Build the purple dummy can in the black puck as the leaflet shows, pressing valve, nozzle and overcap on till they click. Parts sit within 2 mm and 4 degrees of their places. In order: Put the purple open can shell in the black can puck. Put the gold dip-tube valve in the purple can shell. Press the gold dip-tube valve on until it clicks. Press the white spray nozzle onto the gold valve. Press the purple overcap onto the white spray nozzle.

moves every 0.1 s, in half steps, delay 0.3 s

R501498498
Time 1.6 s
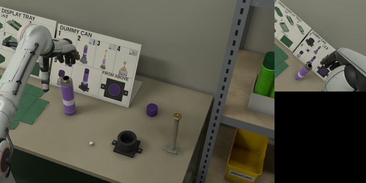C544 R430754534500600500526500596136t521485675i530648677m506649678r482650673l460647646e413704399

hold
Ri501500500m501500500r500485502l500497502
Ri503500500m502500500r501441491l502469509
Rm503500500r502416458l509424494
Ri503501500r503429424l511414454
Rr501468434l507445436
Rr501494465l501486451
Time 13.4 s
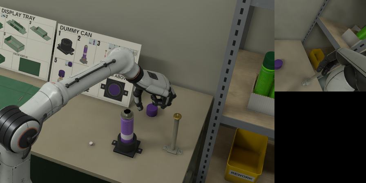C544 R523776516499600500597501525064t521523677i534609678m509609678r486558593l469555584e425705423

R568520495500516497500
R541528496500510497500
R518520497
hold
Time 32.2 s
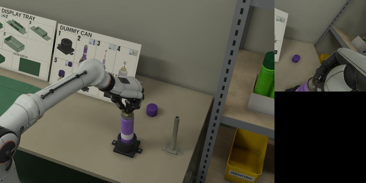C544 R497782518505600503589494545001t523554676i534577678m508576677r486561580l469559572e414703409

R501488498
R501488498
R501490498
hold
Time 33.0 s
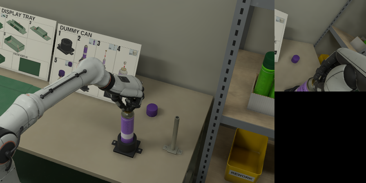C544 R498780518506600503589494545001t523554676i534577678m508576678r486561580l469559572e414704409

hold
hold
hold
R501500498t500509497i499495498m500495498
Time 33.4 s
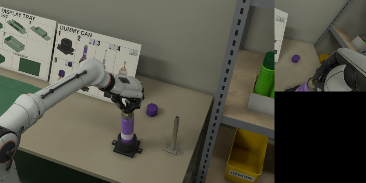C544 R498782518506600503589493545001t523554676i534577678m508576678r486561580l469559572e414704409

Rt500499500i500499500m500499500
Ri500501500m500501500
Rt500499500i500502500m500502500
Rt500499500i500502500m500503500
Rt500498500i500503500m500503500
Rt499491500i500512500m500512500r500497504l500500503
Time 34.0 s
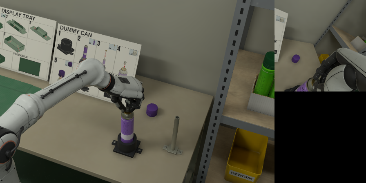C544 R498782518506600503589494545005t524552676i534579678m508577678r486561580l469559572e414704409

R499494502t498485501i500519500m500518500r500496505l500498504
R499472507t498481500i499518499m500520500r500497509l501497508
R503456521t499481500i499516499m500517500r500500506l501498507
R508476555500502503500t500482500i500514500m500516500r500500504
R515512587499502504500t500489500i500511500r500500503
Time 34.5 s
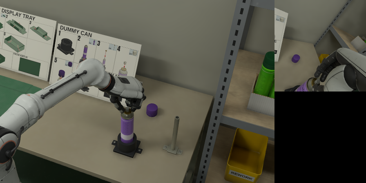C544 R497782518506600503589494545025t523544676i534591678m509589678r486558583l469558575e414704409

R521540598497502503500r500500503l500500502
R528552593497502503500t500499500i500502500r500500503l500500502
R536560584500502503500r500500503
R542568576l501499501
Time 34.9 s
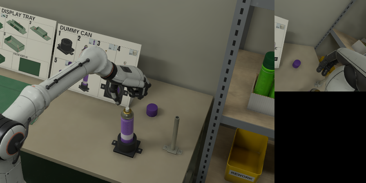C544 R499777529504600502589495544067t522522676i534610678m509610678r486557590l469556582e419704419

R549572566503502500500l501499501
R552574562503502500500
R555576556
R555578553503500500500
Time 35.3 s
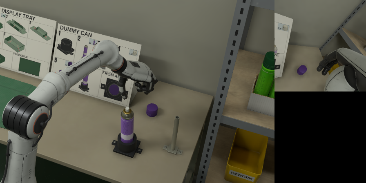C544 R506788546501600500590499543070t521521676i534612678m509612678r486557593l469556584e430710439

R552580550503502500500
R547582546503502500500
R533574532
R521560516
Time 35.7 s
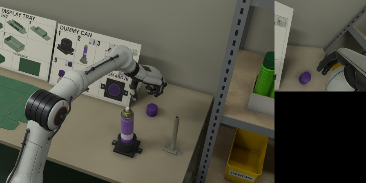C544 R518807561500600499590501543070t521521676i534612678m509612678r486557594l470555584e440720455

R509532505
R503508500
hold
hold
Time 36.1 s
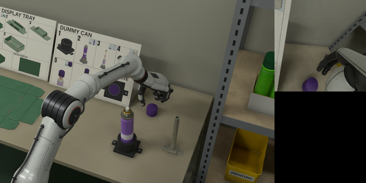C544 R526823568499600499591501542070t521521676i534612678m509612678r486557594l470555584e447731465

R498516499t500503500i500497500m500498500
R497530497t500505500i500495500m500495500
R497534497t500501500i500500501m501500500
R498526499t500506500i500498500m500498500r500500499l500500499
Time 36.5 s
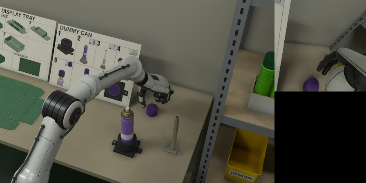C544 R526825568500600500591500542070t521521676i534612678m509612678r486557594l470555585e447731465

R498522499t500501500i500498500m500499500r499500500l500501500
R498520499t500505500i500496500m500497500r500500499
R500512497t500511498i499493499m500493499r500500496l500501497
Rt500499500i500500499m500499500r500500501l500499500
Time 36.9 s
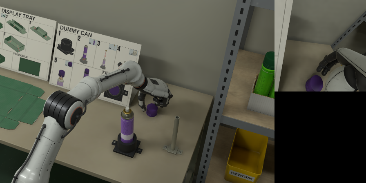C544 R526831568500600500591500542064t522524677i534610679m509610678r486557594l470555584e448733466

Ri500502500r500500501
Rm500503501l501500502
R498498499t500502500i500498500m500498500l501500501
Rt500509500i500491500m500491500
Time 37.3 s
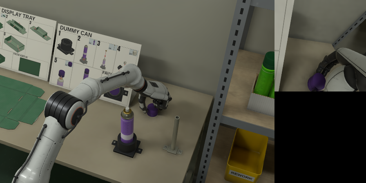C544 R526834568500600500591500542050t522533676i533604677m509604677r486557591l469556582e448733467

Rt500512500i500488500m500488500
Rt500511500i500489500m500489500
Rt500502499i500500499m500500499
Rt501510497i499499499m500499498r500500497l500501497
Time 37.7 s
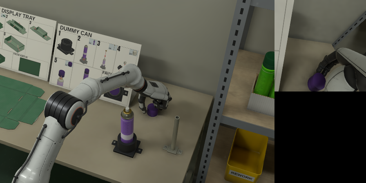C544 R526834568500600500591500542052t522529676i533604678m509603678r486557594l470555585e448733467

Rt502518495i499496498m500495497r500500496l501500496
Rt501518496i499492498m500492497r500500496l501501496
R498496499i499490498m500490497r500500496l501501496
R498484499t501516497r500500496l501501496
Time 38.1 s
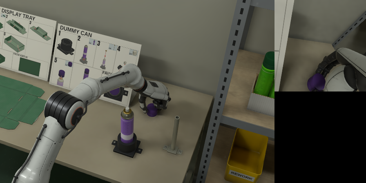C544 R526834568500600500591500542044t522534676i534600678m509599678r486557593l470555584e448733467

R498468499r500500496
R498442496r500501496l500501497
R495424490t502517496r499501496l500501497
R490408478
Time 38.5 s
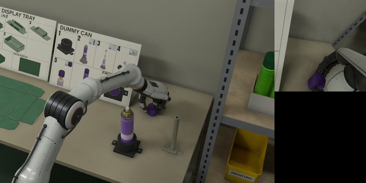C544 R526834568500600500591500542040t521536676i533598677m509598677r486557587l470557578e448733466

R484406467m499492498r499501497l500501497
R476408455
R471418445499498502500
R466422439r500502498l500501499
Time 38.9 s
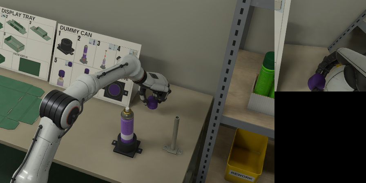C544 R525819566500600501591500542039t522537676i533598677m509597677r486558583l470558575e445727462

R464426434
R464426432499498502500
R464428432
R464426432
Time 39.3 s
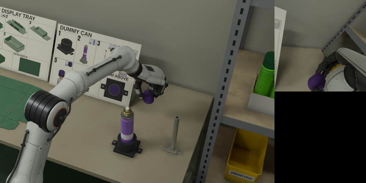C544 R520802557500600501590499543039t522537676i533598677m509597677r486558581l469559573e438716449

R463428430496498502500
R463428433
R463428433
R464430429499498502500
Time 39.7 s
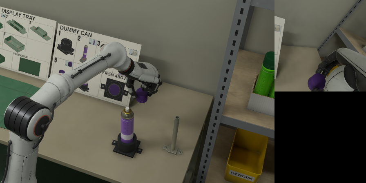C544 R511784541501600502590499543039t522537676i533598677m509597677r486560580l469560572e429708434

R464444429
R471482445
R481516464
R492522482
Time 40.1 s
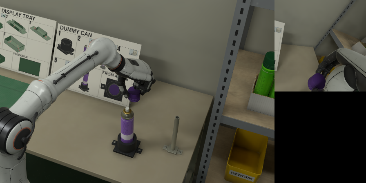C544 R503769526501600501590499545039t522537676i533598677m509597677r486560580l469560572e420704419

R498508493
hold
hold
R498520499
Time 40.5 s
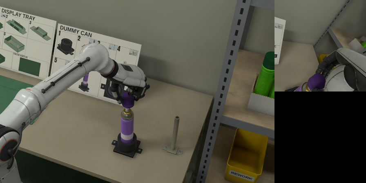C544 R498769518500600501589499545039t522537676i533598677m509597677r486560580l469560572e415704411

R500540497
R500550497
R500546497
R498536499
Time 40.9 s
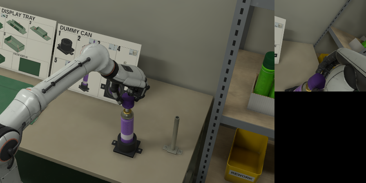C544 R498770518500600501589500545039t522537676i533598677m509597677r486560580l469560572e415704411

R498524499500500500500
R498518499
R498516499
R497518497
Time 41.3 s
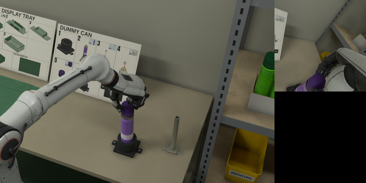C544 R498780518500600500589500545041t522536676i533599678m508598677r486560580l469560572e416704412

R497524495
hold
hold
hold
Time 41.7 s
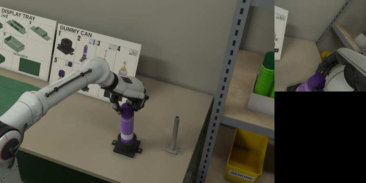C544 R498783518500600501589499545042t522535676i534599678m508598677r486560580l469560572e416703412

R498512499
R500502500
R501494498
R501490498
R501488498
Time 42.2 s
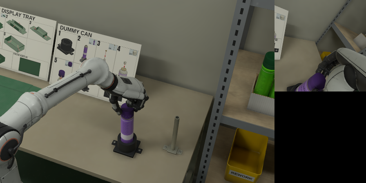C544 R497783517500600501589499545042t522535676i534599678m508598677r486560580l469560572e415704411

hold
hold
hold
R500506500
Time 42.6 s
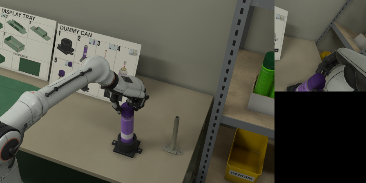C544 R498782517500600500589500545042t522535676i534599678m508598678r486560580l469560572e416704412

R500512500
hold
hold
hold
Rt501514497i499493499m500493498r500501500
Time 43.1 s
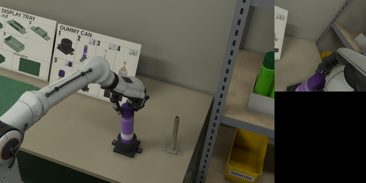C544 R498783518500600500589500545042t522535676i534599678m508598677r486560580l469560572e416704412

Rt500505499i500498499m500498499
R498500499t500499500i500501500m500501500r500499500
Rt500499500i500501500m500501500r500499500
Rt500498500i500502500m500502500
Rt500498500i500502500m500502500
Rt500494500i500506500m500507500r500500502l500499502
R501494498t500489500i500511500m500511500r500497504
R501470498t500485500i500515500m500515500r500498508l501497507
R498442499t500487500i500512500m500512500l501499504
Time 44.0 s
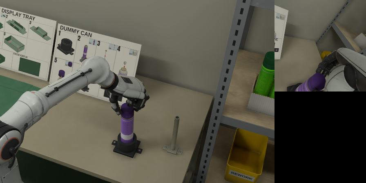C544 R498783518500600500589500545049t522531676i534602678m508601678r486560580l469560572e416704412

R491416495r500500504l501498507
R481406489r500500503l501499506
R460410479r500500503
R446428471r500500503
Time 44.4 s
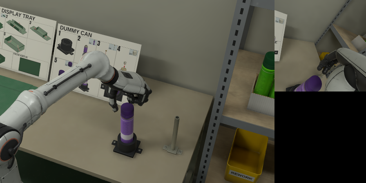C544 R497775517500600500589500545080t522516676i534618678m508617678r486557588l469557578e415704411

R447448472r500500503l500500501
R459468477r500500503
R476486487
hold
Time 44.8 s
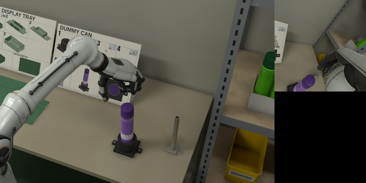C544 R489757513501600501590499545083t522514676i534619678m508619678r486557591l470556584e411704405

hold
hold
hold
hold
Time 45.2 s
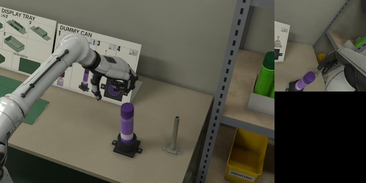C544 R484754511500600501589499545084t522514676i534619678m508619678r486557594l469556584e409704400

hold
hold
hold
hold
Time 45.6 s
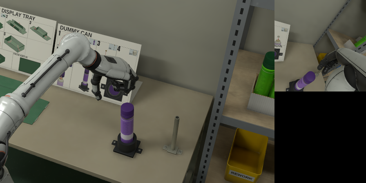C544 R484754511500600500589500545084t522514676i534619678m508619678r486557594l469556584e410704401

hold
hold
hold
hold
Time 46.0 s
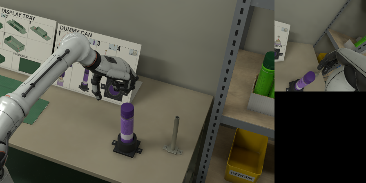C544 R484754511500600500589500545084t522514676i534619678m508619678r486557594l469556584e410704401

done
